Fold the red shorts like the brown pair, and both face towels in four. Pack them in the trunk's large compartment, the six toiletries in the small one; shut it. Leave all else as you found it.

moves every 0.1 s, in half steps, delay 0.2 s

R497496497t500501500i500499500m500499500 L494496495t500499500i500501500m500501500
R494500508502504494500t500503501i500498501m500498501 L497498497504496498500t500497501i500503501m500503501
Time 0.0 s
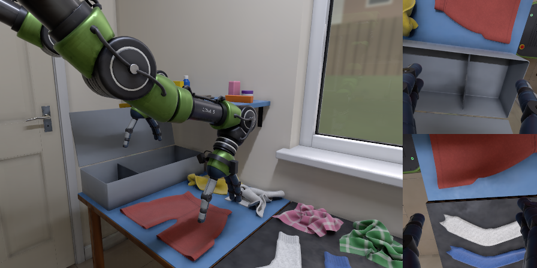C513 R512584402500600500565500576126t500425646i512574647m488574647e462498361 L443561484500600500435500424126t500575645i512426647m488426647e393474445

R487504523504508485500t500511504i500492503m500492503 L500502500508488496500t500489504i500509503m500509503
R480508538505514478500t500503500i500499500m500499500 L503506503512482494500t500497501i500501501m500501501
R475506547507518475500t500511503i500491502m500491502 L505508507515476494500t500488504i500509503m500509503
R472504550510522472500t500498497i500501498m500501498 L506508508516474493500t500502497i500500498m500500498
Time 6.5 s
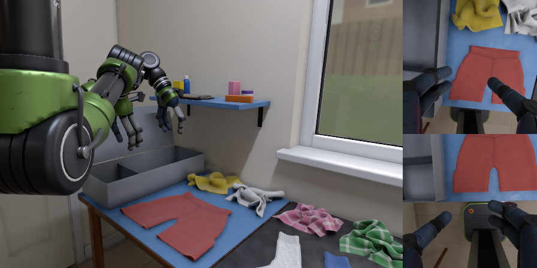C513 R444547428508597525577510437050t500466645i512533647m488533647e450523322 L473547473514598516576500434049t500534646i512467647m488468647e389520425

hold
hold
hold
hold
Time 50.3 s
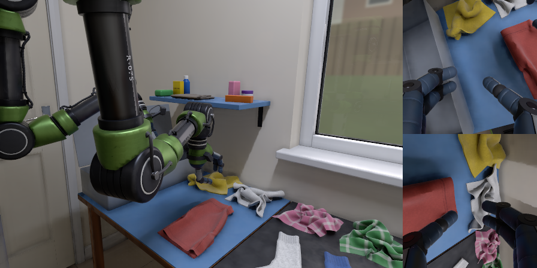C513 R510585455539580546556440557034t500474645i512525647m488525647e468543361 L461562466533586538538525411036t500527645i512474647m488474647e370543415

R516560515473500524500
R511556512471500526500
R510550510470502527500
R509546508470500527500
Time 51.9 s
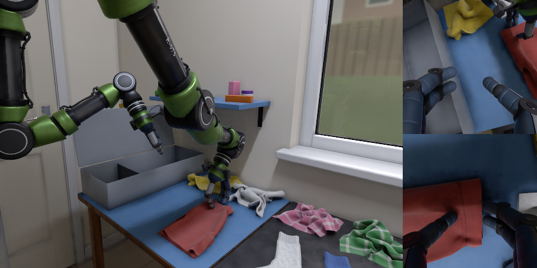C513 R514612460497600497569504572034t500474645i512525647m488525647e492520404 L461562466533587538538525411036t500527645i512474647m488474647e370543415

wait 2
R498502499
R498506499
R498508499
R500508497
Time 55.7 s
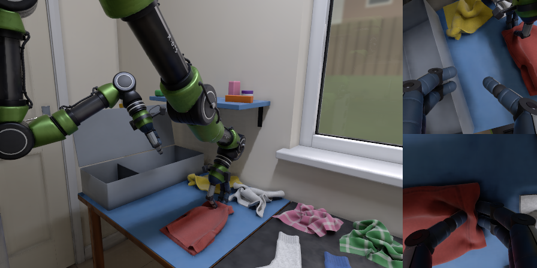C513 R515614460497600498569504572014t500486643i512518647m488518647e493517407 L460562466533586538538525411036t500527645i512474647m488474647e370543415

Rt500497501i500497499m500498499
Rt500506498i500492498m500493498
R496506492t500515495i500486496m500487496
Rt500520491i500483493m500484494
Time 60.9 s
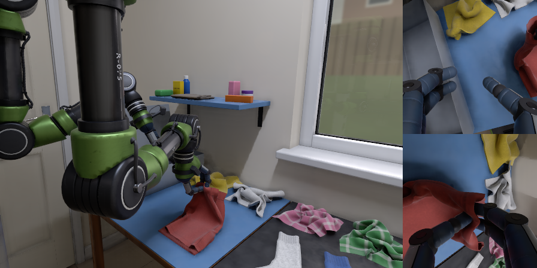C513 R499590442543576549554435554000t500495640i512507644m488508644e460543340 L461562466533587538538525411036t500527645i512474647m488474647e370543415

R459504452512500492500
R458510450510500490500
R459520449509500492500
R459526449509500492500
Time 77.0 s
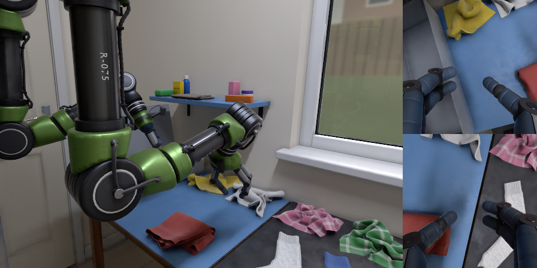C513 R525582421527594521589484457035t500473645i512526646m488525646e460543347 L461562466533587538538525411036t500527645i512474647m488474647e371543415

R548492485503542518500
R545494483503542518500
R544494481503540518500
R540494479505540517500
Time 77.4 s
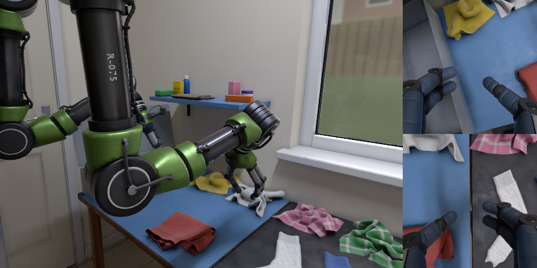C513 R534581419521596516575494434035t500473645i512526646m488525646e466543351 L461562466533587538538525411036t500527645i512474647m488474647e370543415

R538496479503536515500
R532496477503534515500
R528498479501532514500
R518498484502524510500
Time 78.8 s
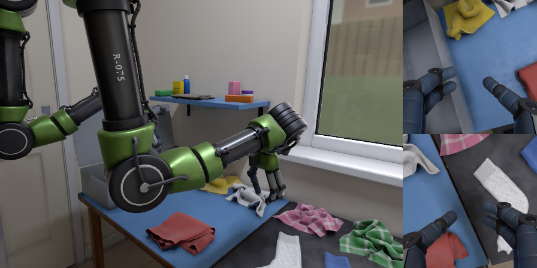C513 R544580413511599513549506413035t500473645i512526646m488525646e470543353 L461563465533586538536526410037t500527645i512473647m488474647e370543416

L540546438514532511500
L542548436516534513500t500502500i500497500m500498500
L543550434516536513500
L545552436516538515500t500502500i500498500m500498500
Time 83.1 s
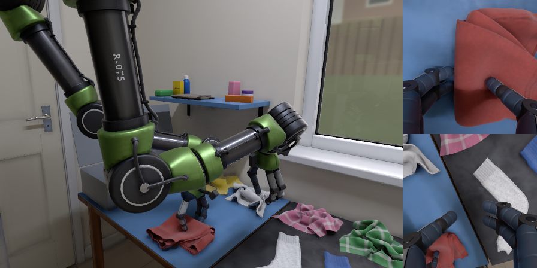C513 R544580413511599513549506413035t500473645i512526646m488525646e470543353 L493613428496600496437494422045t500531645i512469647m488469647e425531430

Lt500502501
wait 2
L496506499
Lt500498500i500502500m500502500
L494504498t500492498i500506499m500506499
L493504497t500498500i500502500m500502500
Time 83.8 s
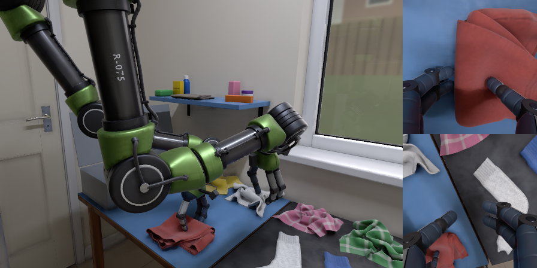C513 R544580413511599513549506413035t500473645i512526646m488525646e470543353 L493613428496600495437494422045t500532645i512469647m488469647e425531430

Lt500486497i500510498m500510498
L495504496t500476492i500518495m500518495
L494504498t500469487i500524492m500524492
L494504498t500474488i500521492m500522492
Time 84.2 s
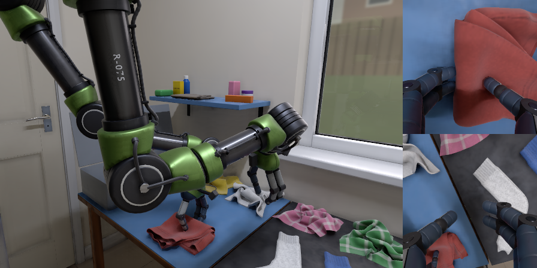C513 R544580413511599513549506413035t500473645i512526646m488525646e470543353 L492613428496600496437494422026t500521643i512478645m488478645e424532430

L493502497t500487495i500513496m500513496
L494502495t500492499i500509499m500509499
L494502495t500494500i500507499m500507499
Lt500489496i500511497m500511497
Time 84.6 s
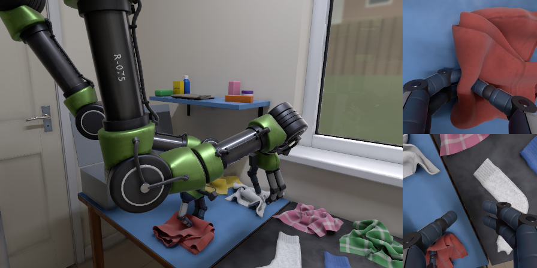C513 R544580413511599513549506413035t500473645i512526646m488525646e470543353 L492614427497600496437495422003t500508639i512488643m488488643e424532429

L493504497t500490497i500511497
Lt500486494i500514495m500514495
L493504497t500485493i500515494m500514494
L493504497t500482491i500518493m500517493
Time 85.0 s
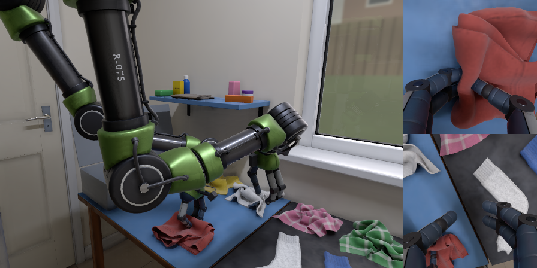C513 R544580413511599513549506413035t500473645i512526646m488525646e470543353 L492613427497600496437495422003t500508641i512488644m488488644e423532429

L491504495t500481490i500519492m500518492
hold
L493504497m500518492
L493504497
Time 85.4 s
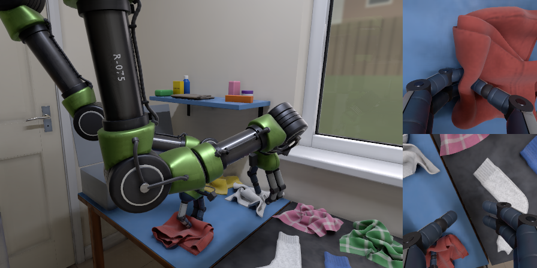C513 R544580413511599513549506413035t500473645i512526646m488525646e470543353 L491613427497600496437495422002t500508641i512488644m488489644e423533429

L493504497
L493504497
hold
hold
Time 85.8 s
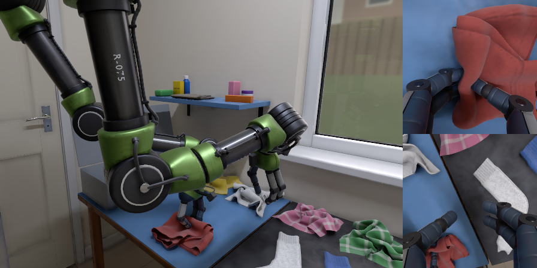C513 R544580413511599513549506413035t500473645i512526646m488525646e470543353 L491613426497600496437495422002t500508641i512488644m488489644e422533429

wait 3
L493486497507498495500
L489468494513498487500
L488450493521496481500m500518492
L489438494523496478500i500520491m500518492
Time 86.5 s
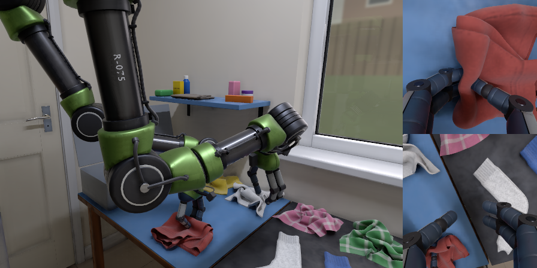C513 R544580413511599513549506413035t500473645i512526646m488525646e470543353 L491612426499600499438498422002t500508641i512488644m488489644e419534428

L489432494527496476500t500480489
L491430495526494475500
L493430497519486480500
L494428501510474482500
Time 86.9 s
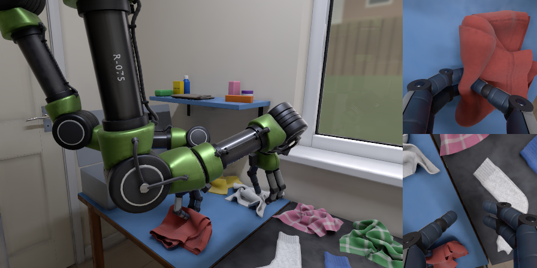C513 R544580413511599513549506413035t500473645i512526646m488525646e470543353 L490602425511599513440517422002t500508641i512488645m488489644e408539424

L496428505501466486500
L495426509497462487500m500519491
L493426512496458489500
L492424516496458489500
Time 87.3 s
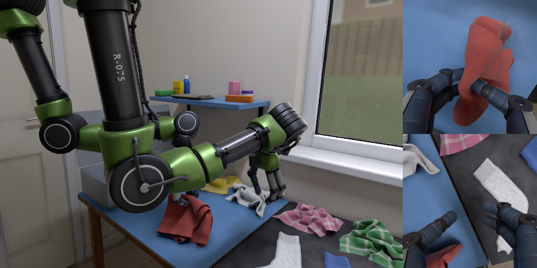C513 R544580413511599513549506413035t500473645i512526646m488525646e470543353 L489591426517597519455525414002t500508641i512488645m488489644e402541423

L490426518496456486500
L490428522496456486500
L490432522496454486500
L488438524494454488500
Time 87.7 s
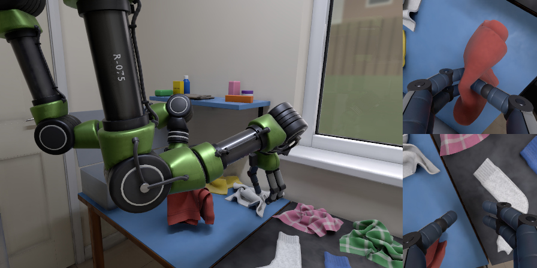C513 R544580413511599513549506413035t500473645i512526646m488525646e470543353 L488581428519596521475525407001t500508641i512488645m488490644e399541424

L487444526493454489500
L489450527492454491500
L487452528491454492500
L486456530489454494500
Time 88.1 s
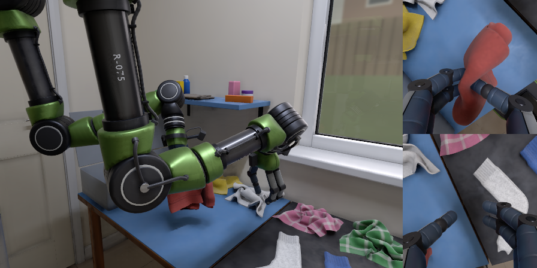C513 R544580413511599513549506413035t500473645i512526646m488525646e470543353 L487570432519595522503522403001t500507641i512489645m488490644e395542424

L485456531489454494500
L484458533489454494500
L482458535489454494500
L481460536488454496500
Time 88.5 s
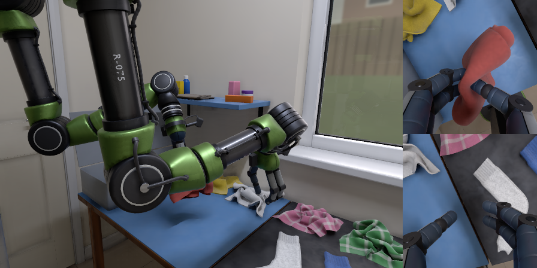C513 R544580413511599513549506413035t500473645i512526646m488525646e470543353 L485564437517596522528516405001t500507641i512489645m488490644e393542425

L480464538488454496500
L480466540488454496500
L479468542489456494500
L476470542491456495500
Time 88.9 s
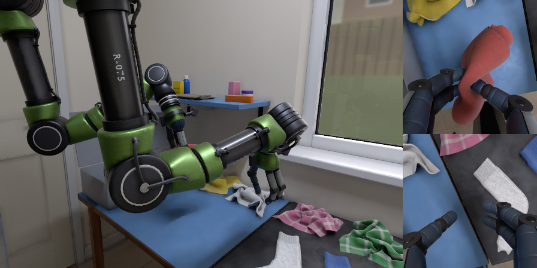C513 R544580413511599513549506413035t500473645i512526646m488525646e470543353 L482558443514597519551509415001t500507641i512489644m488490644e392543425

L476474542491458495500
L476478542491460495500
L476480542491460495500
L479482542491462495500
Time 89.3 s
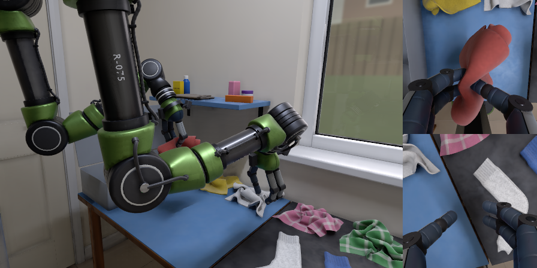C513 R544580413511599513549506413035t500473645i512526646m488525646e470543353 L478554450513598517570503428000t500507641i512489644m488490644e390543426

L477486541491462495500
L477488541493464497500
L478492539493466497500
L480494538493470497500
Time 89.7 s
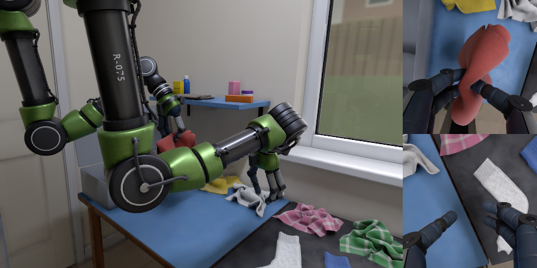C513 R544580413511599513549506413035t500473645i512526646m488525646e470543353 L476552455512598515581499442000t500507641i512489644m488490644e389543426

L484496526494478498500
hold
hold
hold
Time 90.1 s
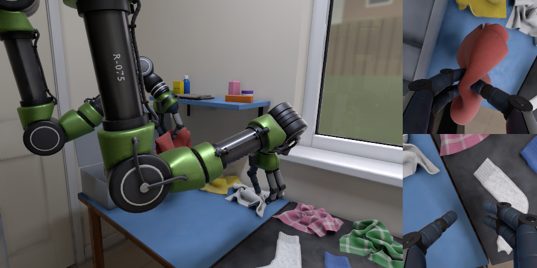C513 R544580413511599513549506413035t500473645i512526646m488525646e470543353 L473551461512599513590495456000t500507641i512489644m488490644e387543426

hold
hold
hold
hold
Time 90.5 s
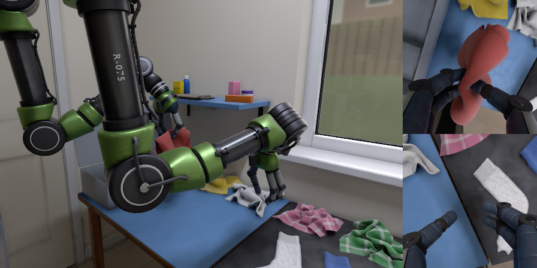C513 R544580413511599513549506413035t500473645i512526646m488525646e470543353 L472551461511599513590495456000t500507641i512489644m488490644e387543426

hold
hold
hold
hold
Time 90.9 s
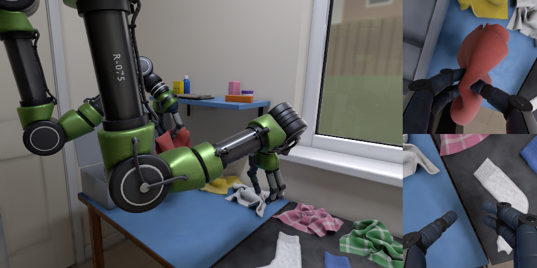C513 R544580413511599513549506413035t500473645i512526646m488525646e470543353 L472551461511599513590495456000t500507641i512489644m488490644e387543426

hold
hold
L487494513500490497500
L479490526499480494500
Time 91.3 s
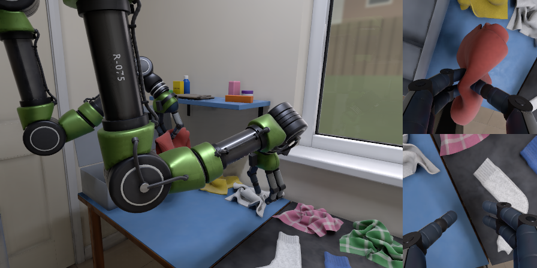C513 R544580413511599513549506413035t500473645i512526646m488525646e470543353 L472551461511599513590495456000t500507641i512489644m488490644e387543426

L470488537499472492500
L466488545500468490500
L464490548500464490500
L464490553500462490500
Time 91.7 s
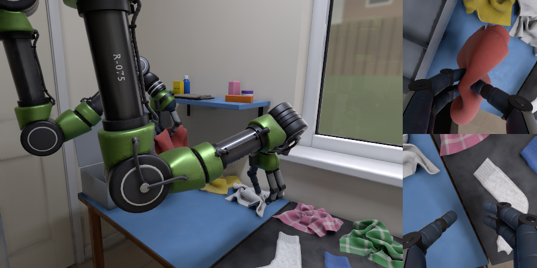C513 R544580413511599513549506413035t500473645i512526646m488525646e470543353 L469550466513598514594492467000t500507641i512489644m488490644e384543425

L463490555498460490500
L463492558499460489500
L462494562499458489500
L461496564499458489500
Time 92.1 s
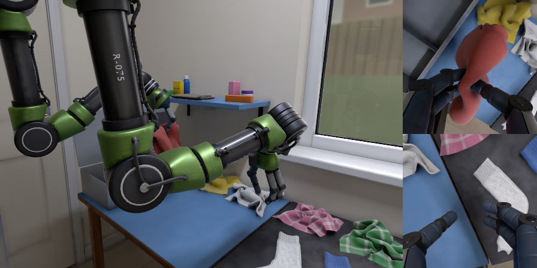C513 R544580413511599513549506413035t500473645i512526646m488525646e470543353 L463548474515598516598486488000t500507641i512489644m488490644e381544423

L461496567499456489500
L462496569499456489500
L462498572500454487500
L461500574500454484500
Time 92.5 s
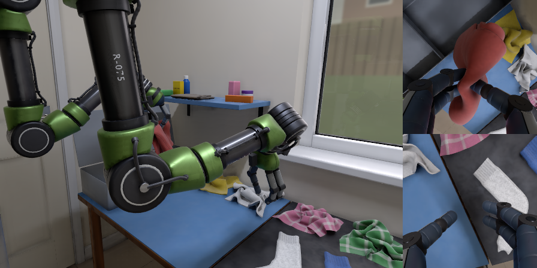C513 R544580413511599513549506413035t500473645i512526646m488525646e470543353 L458548485517597519597480511000t500507641i512489644m488490644e379544421

L457504578501454483500
L455508584501456480500
L455514587501456480500
L459516588501456480500
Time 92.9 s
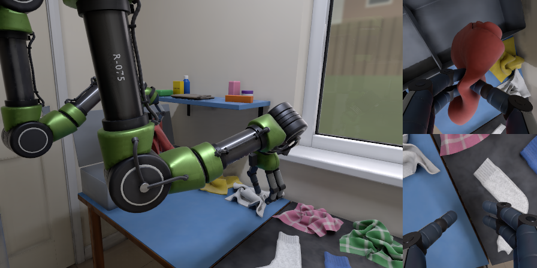C513 R544580413511599513549506413035t500473645i512526646m488525646e470543353 L451548497521595523590472534000t500507641i512489644m488490644e378544420

L472520583501456480500
L485524575501458480500
L503530567502466481500
L515538561504474485500
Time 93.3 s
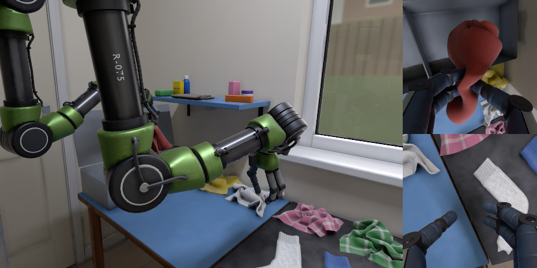C513 R544580414511599513549506413035t500473645i512526646m488525646e470543353 L446551510525593528576463554000t500507641i512489644m488490644e378544419

L527550558504482488500
L535560559505488491500
L540568558505490491500
L541570557503492493500
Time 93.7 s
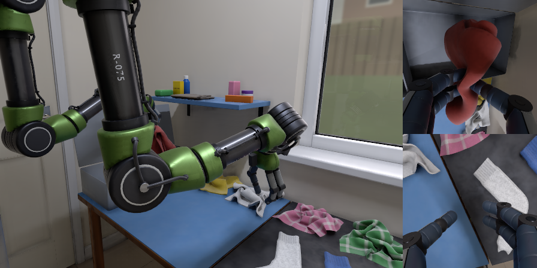C513 R544580413511599513549506413035t500473645i512526646m488525646e470543353 L450559521528590533566457562000t500507641i512490644m488490644e379544422

L541568551503492493500
L539564547
L537560540
L534558538
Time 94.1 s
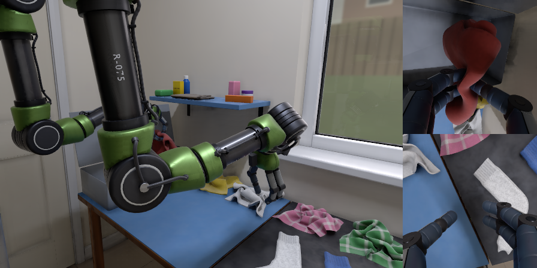C513 R544580414511599513549506413035t500473645i512526646m488525646e470543353 L455568529530589535562454563000t500507641i512490644m488490644e382543426

L533556535
L532550531
L522536520
hold
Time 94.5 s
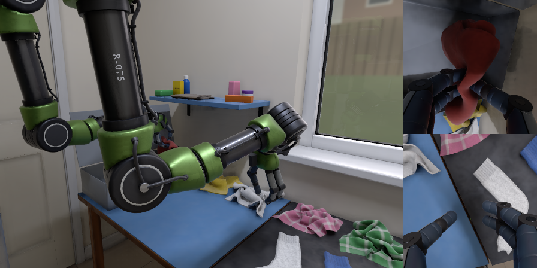C513 R544580414511599513549506413035t500473645i512526646m488525646e470543353 L462579536530588536562453564000t500507641i512490644m488490644e386543432

hold
hold
hold
hold
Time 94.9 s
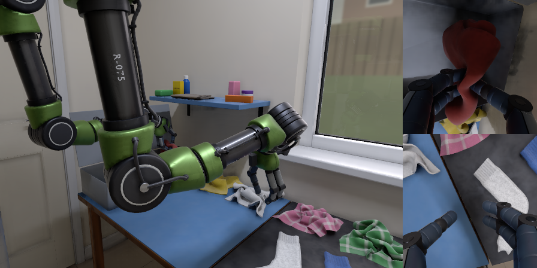C513 R544580414511599513549506413035t500473645i512526646m488525646e470543353 L463582537530588536562453563000t500507641i512490644m488490644e387542434

hold
hold
hold
hold
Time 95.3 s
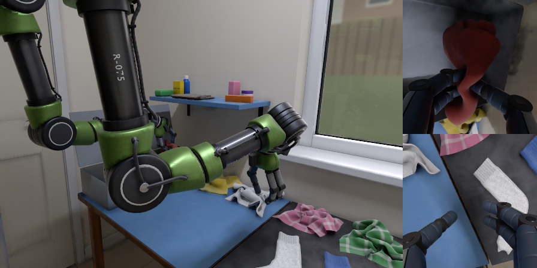C513 R544580414511599513549506413035t500473645i512526646m488525646e470543353 L463582537530588536562453563000t500507641i512490644m488490644e387542434

hold
hold
hold
hold
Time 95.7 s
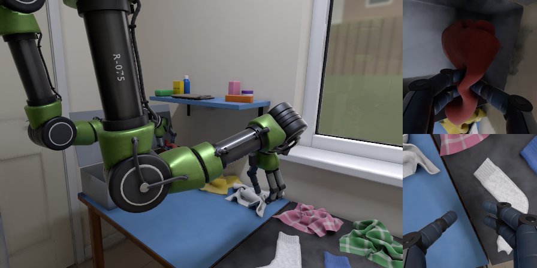C513 R544580414511599513549506413035t500473645i512526646m488525646e470543353 L463582537530588536562453563000t500507641i512490644m488490644e387542434

hold
hold
L505504509
L512512517
